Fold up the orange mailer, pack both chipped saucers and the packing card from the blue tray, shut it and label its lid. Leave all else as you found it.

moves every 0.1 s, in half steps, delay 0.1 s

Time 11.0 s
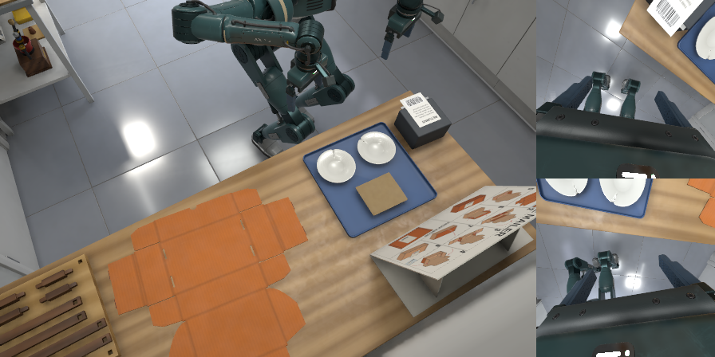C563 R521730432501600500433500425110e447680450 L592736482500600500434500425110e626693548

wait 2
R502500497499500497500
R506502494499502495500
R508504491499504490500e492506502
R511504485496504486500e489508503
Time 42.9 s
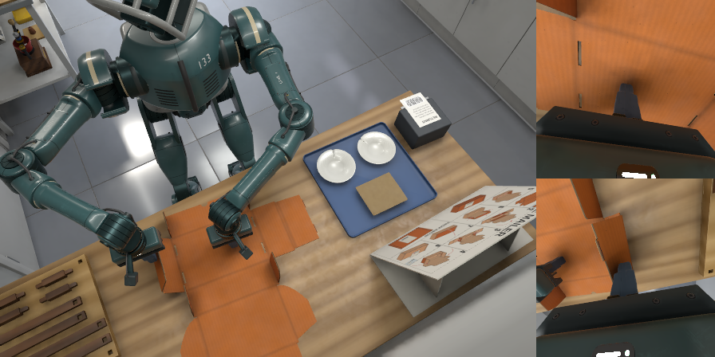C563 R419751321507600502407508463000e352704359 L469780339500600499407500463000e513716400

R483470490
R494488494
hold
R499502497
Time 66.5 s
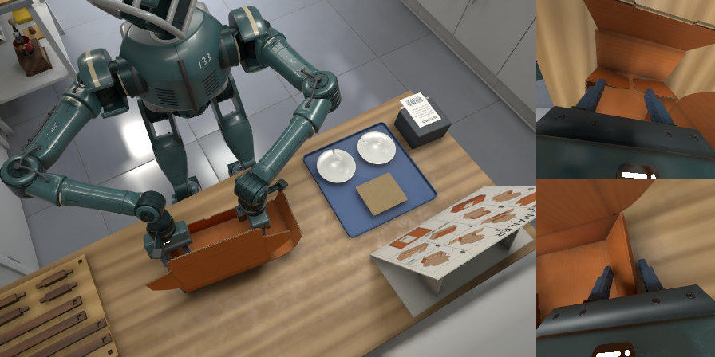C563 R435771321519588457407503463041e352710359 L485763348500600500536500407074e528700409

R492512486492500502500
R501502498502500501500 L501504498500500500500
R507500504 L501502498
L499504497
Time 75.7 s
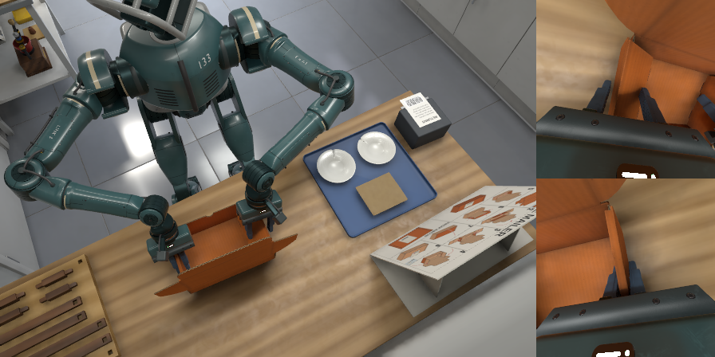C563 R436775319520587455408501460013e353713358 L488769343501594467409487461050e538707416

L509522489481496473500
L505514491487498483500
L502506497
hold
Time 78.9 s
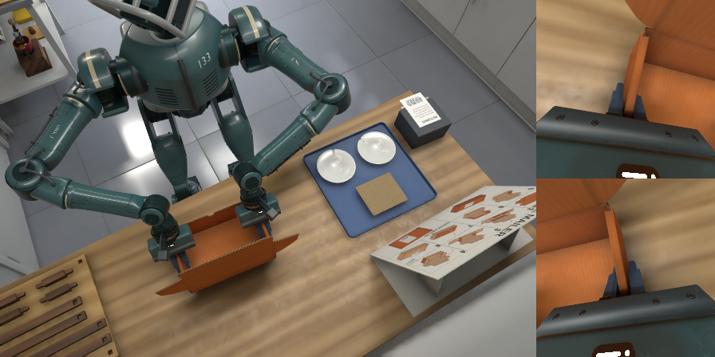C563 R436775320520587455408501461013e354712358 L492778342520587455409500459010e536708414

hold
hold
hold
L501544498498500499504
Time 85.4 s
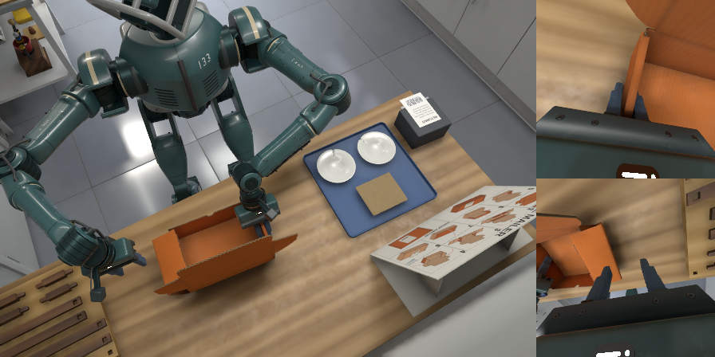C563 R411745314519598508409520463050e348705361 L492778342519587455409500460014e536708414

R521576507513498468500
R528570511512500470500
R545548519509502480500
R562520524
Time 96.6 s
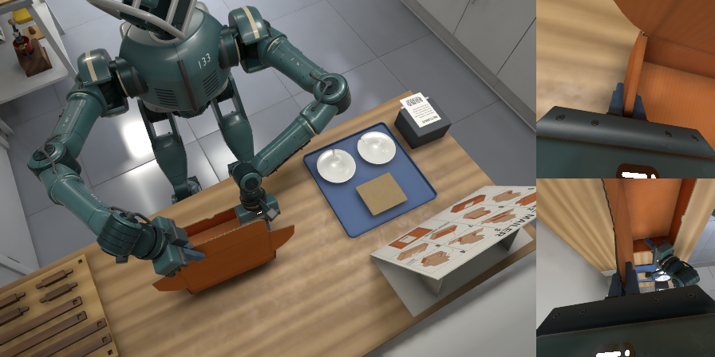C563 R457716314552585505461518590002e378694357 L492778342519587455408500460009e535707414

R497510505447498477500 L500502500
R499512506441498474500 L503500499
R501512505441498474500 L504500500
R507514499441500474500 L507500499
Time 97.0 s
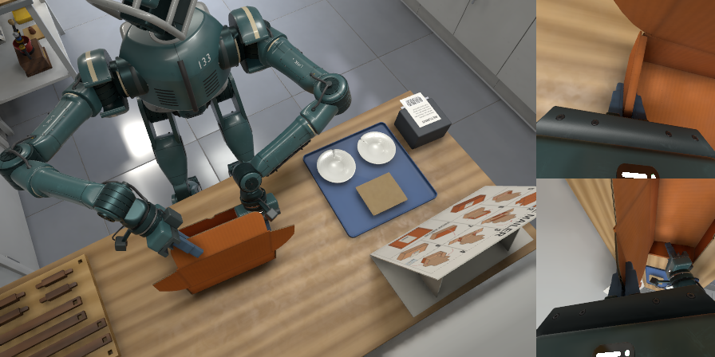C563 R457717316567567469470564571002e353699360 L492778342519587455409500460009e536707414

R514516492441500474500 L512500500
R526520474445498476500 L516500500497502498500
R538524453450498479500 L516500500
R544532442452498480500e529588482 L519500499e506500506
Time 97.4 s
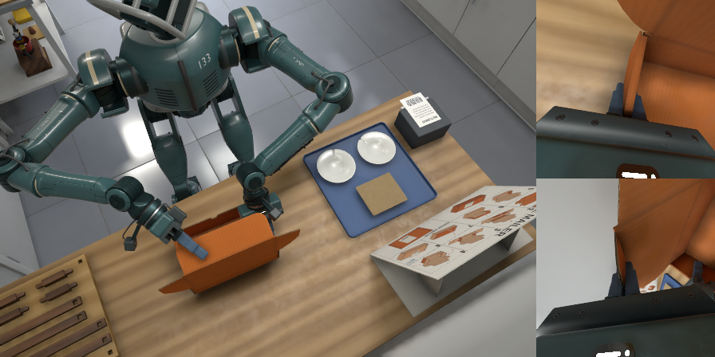C563 R462720310577534446485592536002e348709360 L495778343519587456408500460009e537707415

R547540442452498480500e540630486 L519500499497502498500
R546544448457498482500e552644497 L518500501
R539544460466500487500e560650516 L514500499497504498500
R529544468474500492500e566642530 L513500498
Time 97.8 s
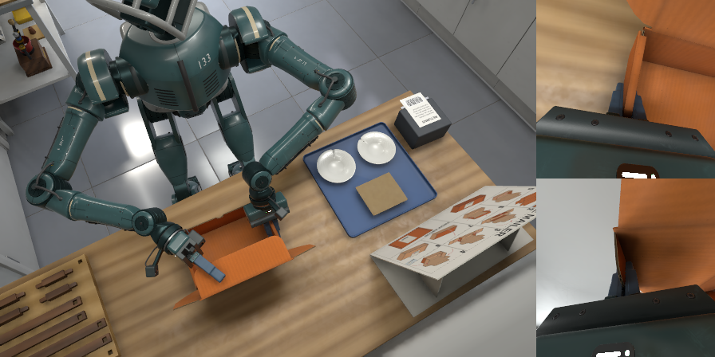C563 R470725300580504440499600505002e355731359 L498777343519587456408500460009e539707417

R524544470479500493500e566618538 L508500498
R524546470479502493500e566592538 L511500497
R524538482486502497500e553556528 L517500498
R524524495497502501500e536528514 L522500498496504500500
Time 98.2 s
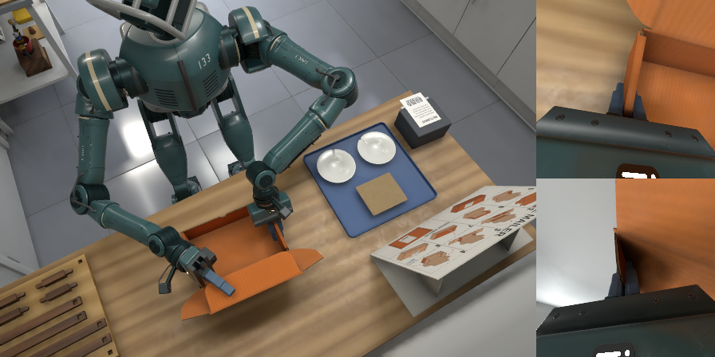C563 R474731294579488440506599487002e369757366 L501777343519587455408500461009e541707418

R519504511518502508500e516496496 L524500498
R514488524538500517500e501466478 L524500498
R510478531550500521500 L522500498497502498500
R509478533550502521500e506436465 L519500499
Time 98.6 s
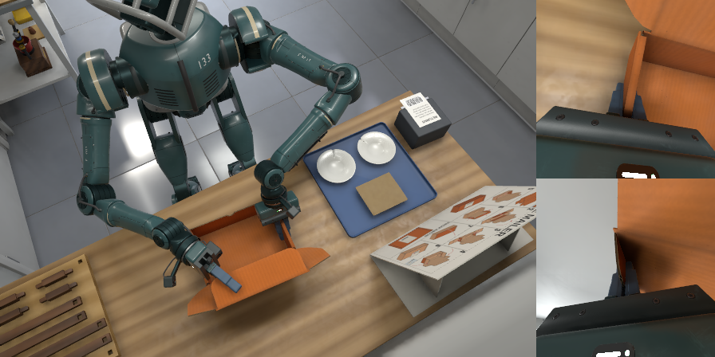C563 R478729297578504438499600505002e374757366 L506777344519587455408500462009e543707421

R506480531550502521500e514432467 L517502498
R503482531550502521500e523436472 L514502499497504501500
R500482532550502521500 L512502500
R497484530548502520500 L507502499
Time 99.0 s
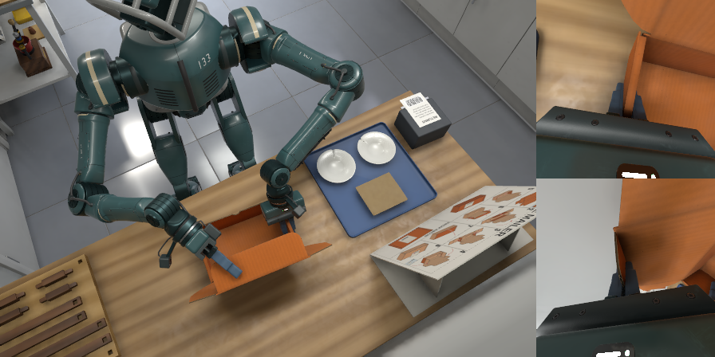C563 R478722304575538445484590541002e376742359 L509777344518587454407500463009e545707424

R498490520532502513500
R501500507513500505500
hold
hold
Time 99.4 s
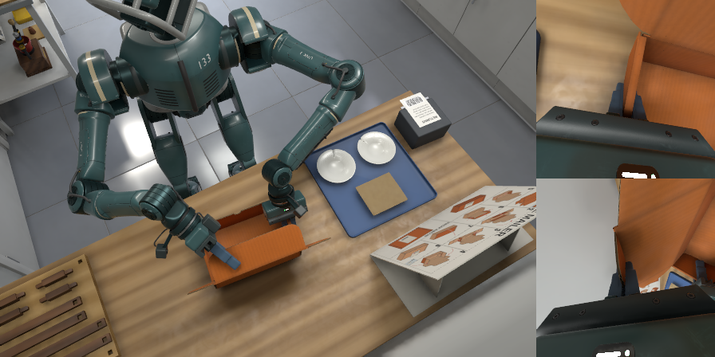C563 R477720308571553454478579557002e380734356 L510777344518587454407500464009e546707424

R502502501502500501540 L501502498498500499513
R492500502502500501540 L501494498
R453488501500500500540 L498456503
R411476498500502500540 L495414509
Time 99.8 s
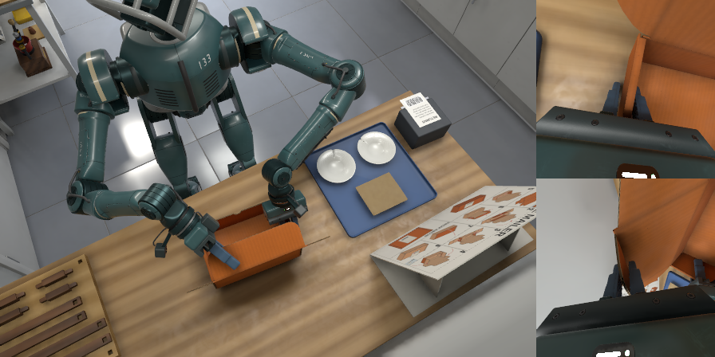C563 R476720309571554455478579558017e380734356 L510776344518587454407500463022e546707424

R401476501509502500540 L495392513
R416488505520504502534 L501400519501500503500
R437502510533510503500 L519432536498498512500
R453512514544514504500 L536462557494494522500
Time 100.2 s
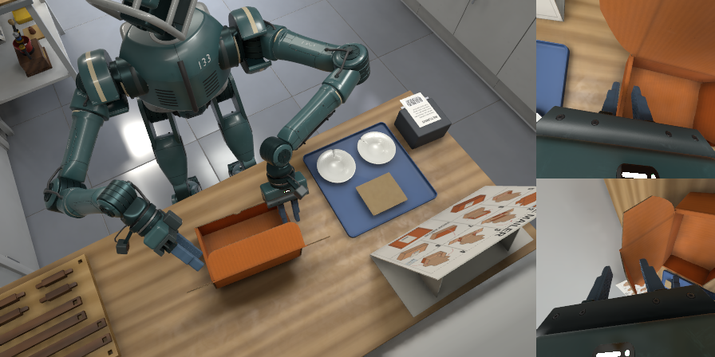C563 R456716310570558458479572566053e366733357 L510754348516587453407498463022e548697430

R462516515550518505500 L552480574493490528500
R463518516552520506500 L557490578492490530500e552526624
R464522514551520508500 L557496581493490533500e541532634
R467522513549520512500 L558496584495492534500
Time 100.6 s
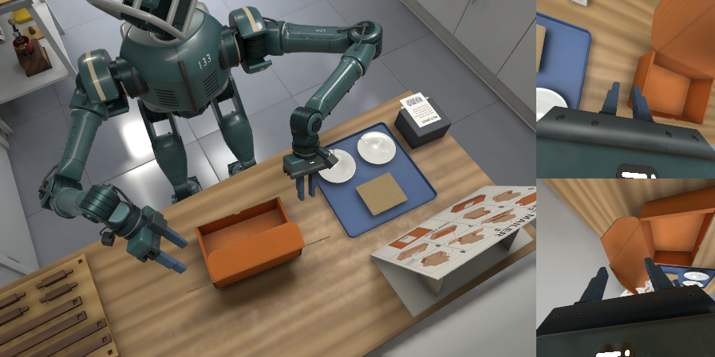C563 R447720313562574475488541590065e364730356 L521750364501586449413476458022e559701453

R471522511548522513500 L557496581495492534500
R473526507548524513500 L556500583495490534500
R477530501547524515500e510474494 L557506581496492532500
R479532497547526518500e506460494 L557510581497492533500
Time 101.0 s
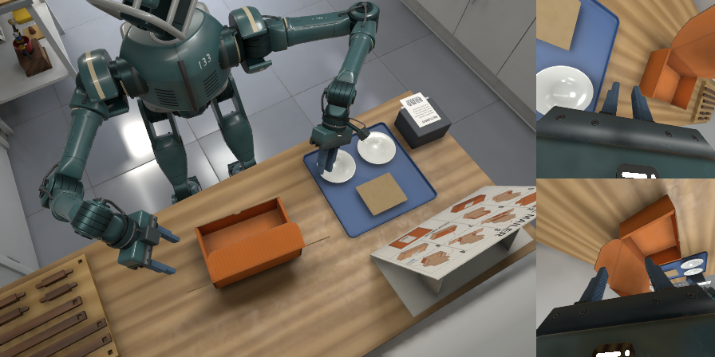C563 R440725315552585495502505600065e366726356 L534749383483581444425453454022e562710483

R481532494544526520500e507456495 L558520579499492534500
R483530493537524519500e515462495 L555528577498494531500
R491520495524516511500e510482499 L555534577498494531500
R497506498e503494499 L554536575500494532500e467524557
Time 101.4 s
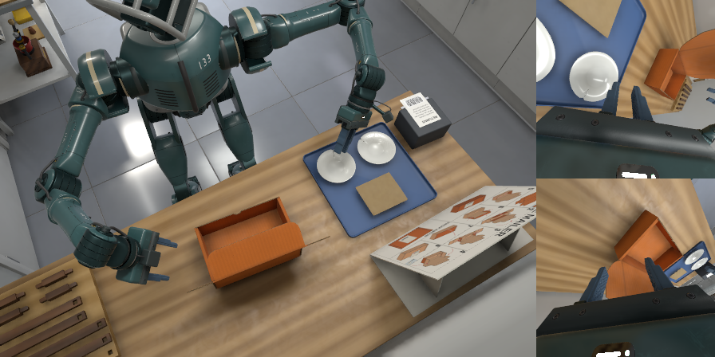C563 R437732314541590515523474594065e369717354 L548755403465572441444433451022e554720509

L553538572501494531500
L549532564501494526500
L529522542500496516500
R500500500 L512510519501500507500
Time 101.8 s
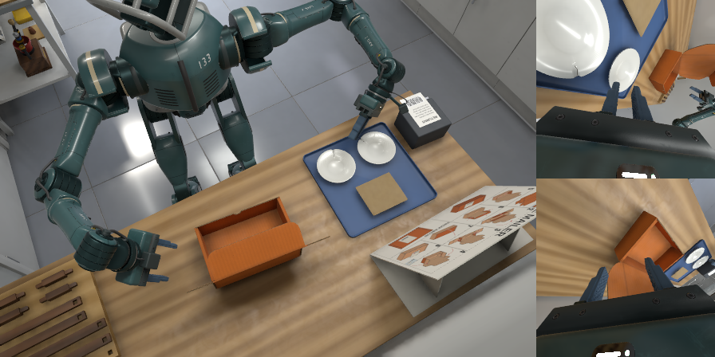C563 R437732314541590515523474594065e369717354 L558762417454564439460424449022e549724517

hold
hold
hold
hold
L492524491500498500500
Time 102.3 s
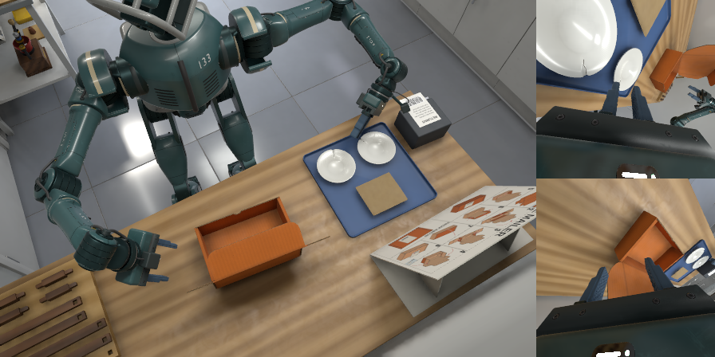C563 R437732314541590515523474594065e369717354 L558762417453564439461424449022e549723517

L483546481500496500500
L482550478500496500500
L487546483
L492538491
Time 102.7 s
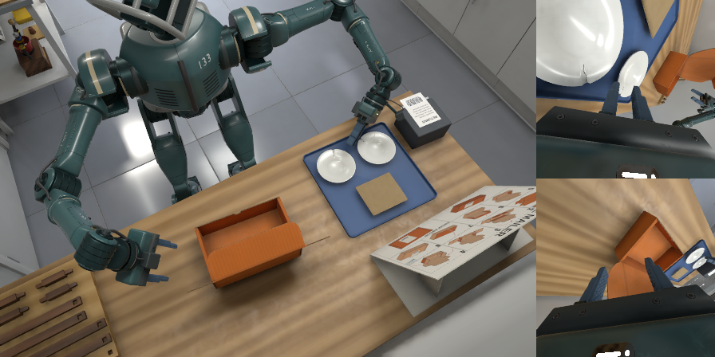C563 R437732314541590515523474594065e369717354 L556770414455564439462424448022e550723515

L498526496
L501514498
L500504500
hold
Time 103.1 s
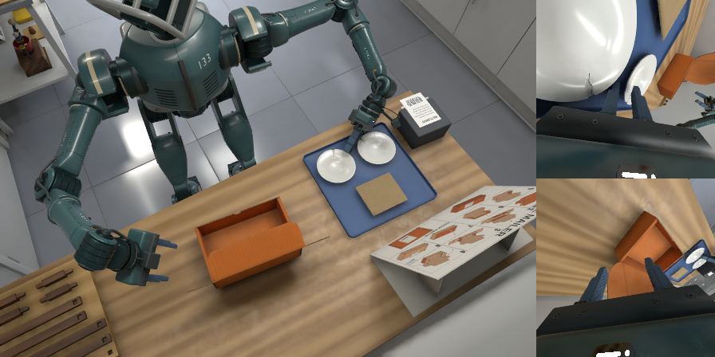C563 R437732314541590515523474594065e369717354 L554776413455564438462423448022e551722514

hold
L500500500
L499496497
L493498489
L485500482
L489500487
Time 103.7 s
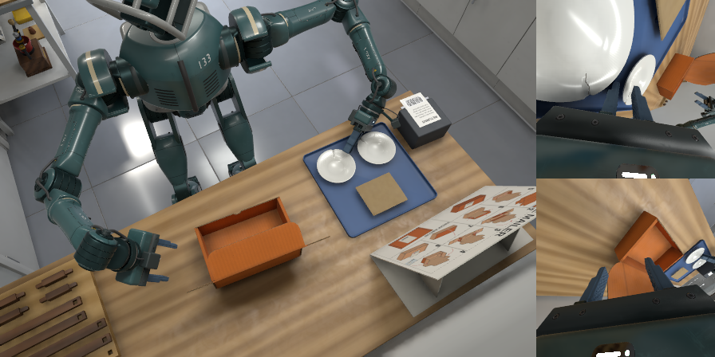C563 R437732314541590515523474594065e369717354 L554775412455564438462424448022e551722513

L494500494
hold
hold
hold
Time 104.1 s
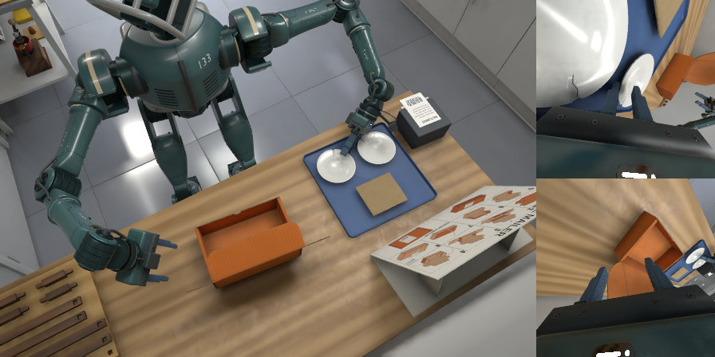C563 R437732314541590515523474594065e369717354 L552776410455565438462424448022e552721512

hold
hold
L502498501
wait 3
L500500500500500500478
hold
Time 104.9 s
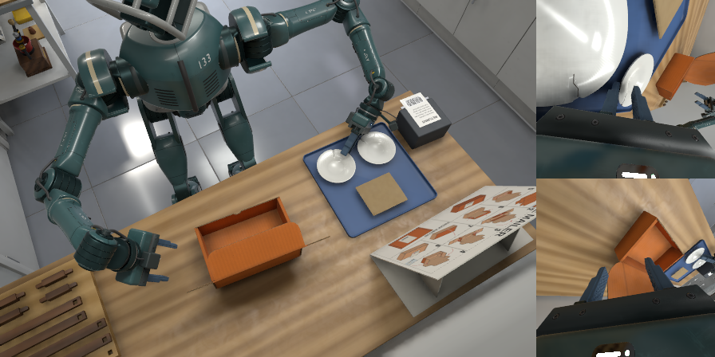C563 R437732314541590515523474594065e369717354 L552775410455565438462424448022e552721512

hold
hold
hold
hold
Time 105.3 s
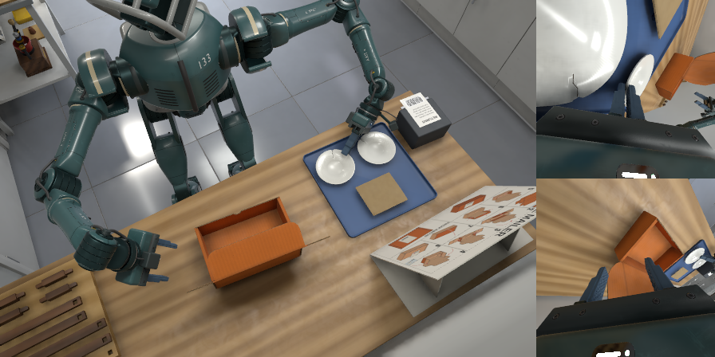C563 R437732314541590515523474594065e369717354 L552775410455564438462423448005e552721512

L499486502
L499458502e493510508
L500430500
L499410497
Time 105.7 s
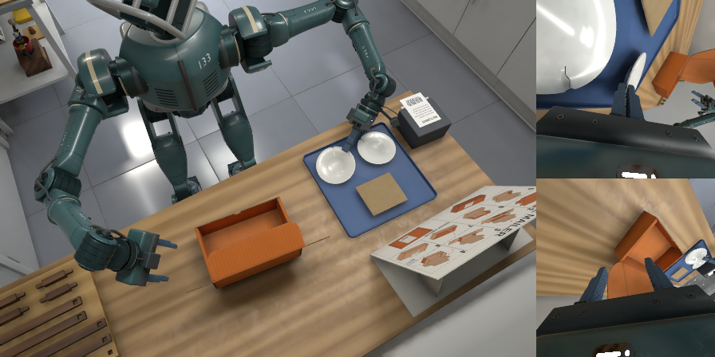C563 R437732314541590515523474594065e369717354 L552769410455564438462424448004e551722513

R500500500 L494406487501504498500
L488416468503508495500
L481434445505514491500
R500500500 L474450425506518490500
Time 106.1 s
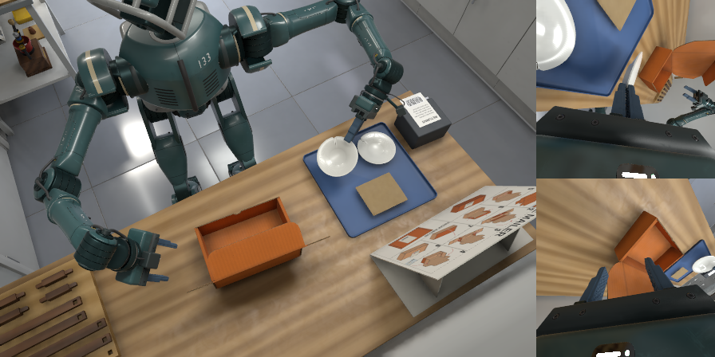C563 R437732314541590515523474594065e369717354 L551750405455567442458426448003e553721510

L471460414507522488500
L470464412507524488500
L467464408508524491500
L466464410508524491500
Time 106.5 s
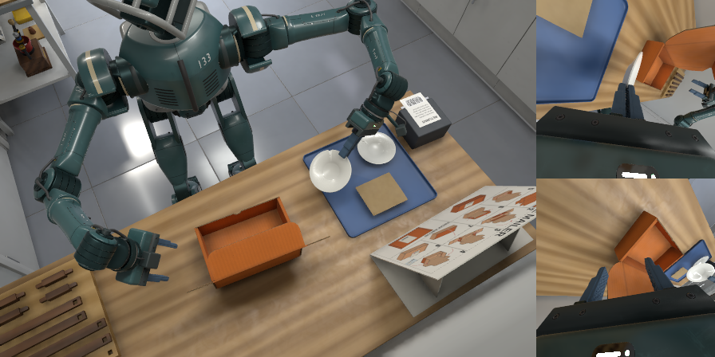C563 R437732314541590515523474594065e369717354 L544741386452575454442434452003e561712488

L459468415508522491500
L449474423504520493500
L439482433503518495500e481468411
L426490440505516496500e477470420
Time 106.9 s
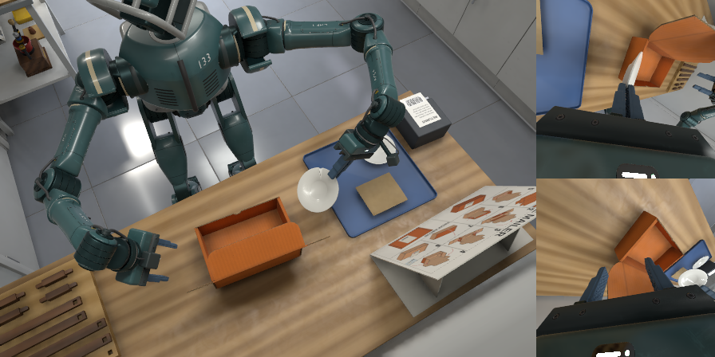C563 R437732314541590515523474594065e369717354 L534735368449580467431440460003e562703462

L415494447505514496500e475480426
L407498454502512497500e474482432
L404504459501510498500e471484438
L403506461503510499500e466486435
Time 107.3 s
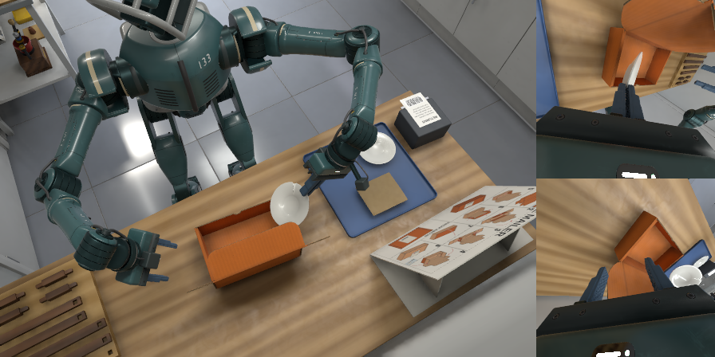C563 R437732314541590515523474594065e369717354 L515734356449582475425443465003e556697445

L405510460503508499500e463492435
L405514457500506500500e460494436
L407518457e458498440
L413520459e456500443
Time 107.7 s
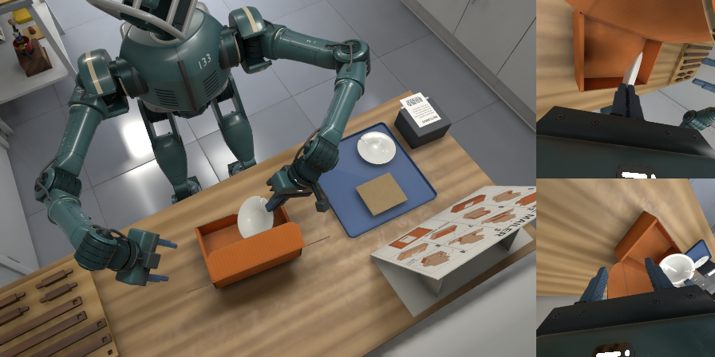C563 R437732314541590515523474594065e369717354 L493737346448583479423444469003e548695431

L434518470e465502457
L463510484
L490502494
L498500499
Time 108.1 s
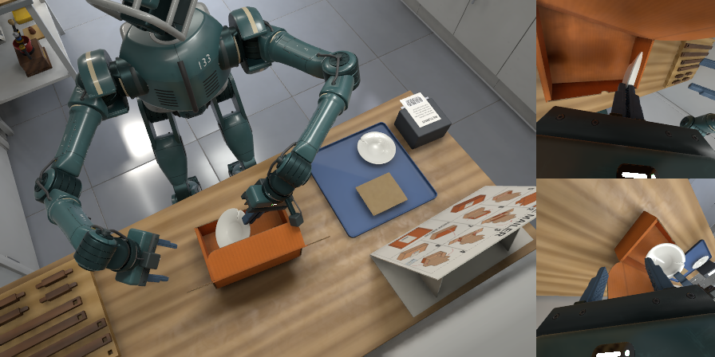C563 R437732314541590515523474594065e369718354 L481740341448583479423444469003e540695421

hold
hold
hold
L493532492
L484564484502500501500
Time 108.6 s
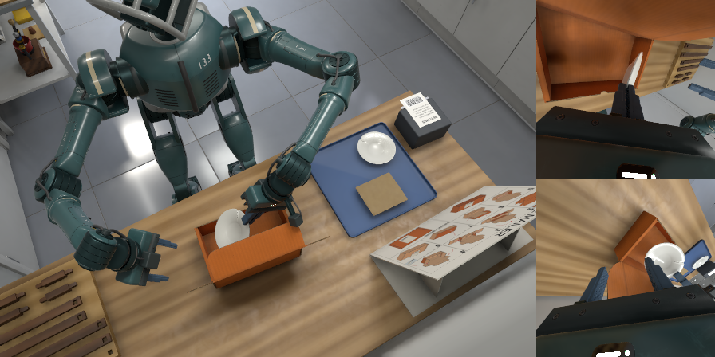C563 R437732314541590515523474594065e369717354 L481741340448583478423444469003e540695421

L483574481
L487564486
L495554493
L502542497
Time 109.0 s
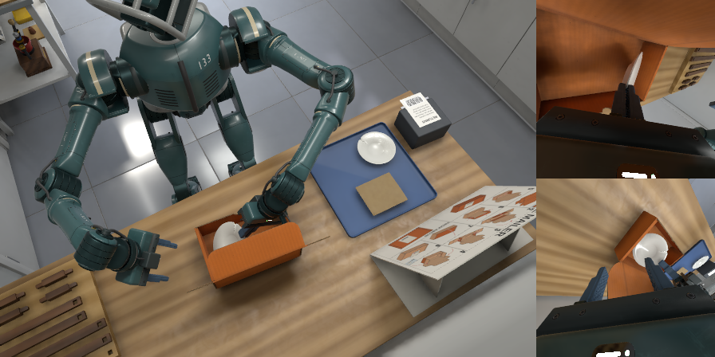C563 R437732314541590515523474594065e369718354 L477756337448583480423444469003e538703417

L507536499e501510498
L507532499
L504520500
hold
